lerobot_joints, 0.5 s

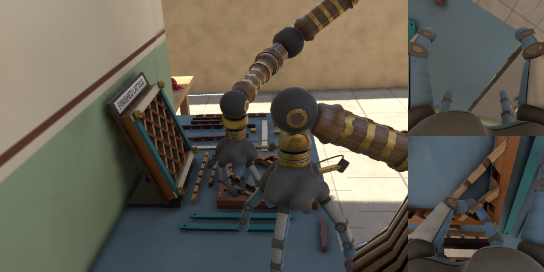R joints -1 54 -84 68 53 -83 26, 623 168 40, 2 -3 -100, 71 70 -1, 6, tips 0 -13 178, 141 0 162, 0 13 178, -143 0 159. L joints 96 35 -77 112 38 -115 -24, 479 562 169, 0 0 -100, -94 34 0, 195, tips 0 110 179, 110 0 179, 0 -110 179, -110 0 179. Torso joints 509. Base. Camera 527 1216 713, 16 -89 -42, -99 -14 -9
{"right_j1.pos": -0.9, "right_j2.pos": 54.1, "right_j3.pos": -84.4, "right_j4.pos": 68.0, "right_j5.pos": 52.9, "right_j6.pos": -82.6, "right_j7.pos": 25.5, "right_grip.pos": 3, "right_thumb_x.pos": 0.0, "right_thumb_y.pos": -12.7, "right_thumb_z.pos": 178.2, "right_index_x.pos": 140.6, "right_index_y.pos": 0.1, "right_index_z.pos": 161.8, "right_middle_x.pos": -0.4, "right_middle_y.pos": 12.9, "right_middle_z.pos": 177.5, "right_ring_x.pos": -142.5, "right_ring_y.pos": -0.1, "right_ring_z.pos": 159.3, "left_j1.pos": 96.0, "left_j2.pos": 35.2, "left_j3.pos": -76.6, "left_j4.pos": 111.8, "left_j5.pos": 38.1, "left_j6.pos": -115.3, "left_j7.pos": -23.6, "left_grip.pos": 100, "left_thumb_x.pos": 0.0, "left_thumb_y.pos": 109.7, "left_thumb_z.pos": 178.8, "left_index_x.pos": 109.8, "left_index_y.pos": 0.0, "left_index_z.pos": 178.8, "left_middle_x.pos": 0.0, "left_middle_y.pos": -109.8, "left_middle_z.pos": 178.8, "left_ring_x.pos": -109.8, "left_ring_y.pos": 0.0, "left_ring_z.pos": 178.8, "t1.pos": 509.0, "forward.pos": 0.0, "left.pos": 0.0, "turn_left.pos": 0.0}

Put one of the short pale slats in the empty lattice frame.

{"right_j1.pos": -1.1, "right_j2.pos": 53.7, "right_j3.pos": -84.4, "right_j4.pos": 67.3, "right_j5.pos": 52.6, "right_j6.pos": -82.0, "right_j7.pos": 25.2, "right_grip.pos": 0, "right_thumb_x.pos": 0.0, "right_thumb_y.pos": 0.5, "right_thumb_z.pos": 170.3, "right_index_x.pos": 140.6, "right_index_y.pos": 0.1, "right_index_z.pos": 161.8, "right_middle_x.pos": -0.2, "right_middle_y.pos": -5.4, "right_middle_z.pos": 166.1, "right_ring_x.pos": -142.4, "right_ring_y.pos": -0.1, "right_ring_z.pos": 159.5, "left_j1.pos": 96.0, "left_j2.pos": 35.2, "left_j3.pos": -76.6, "left_j4.pos": 111.8, "left_j5.pos": 38.1, "left_j6.pos": -115.3, "left_j7.pos": -23.6, "left_grip.pos": 100, "left_thumb_x.pos": 0.0, "left_thumb_y.pos": 109.7, "left_thumb_z.pos": 178.8, "left_index_x.pos": 109.8, "left_index_y.pos": 0.0, "left_index_z.pos": 178.8, "left_middle_x.pos": 0.0, "left_middle_y.pos": -109.8, "left_middle_z.pos": 178.8, "left_ring_x.pos": -109.8, "left_ring_y.pos": 0.0, "left_ring_z.pos": 178.8, "t1.pos": 509.0, "forward.pos": 0.0, "left.pos": 0.0, "turn_left.pos": 0.0}
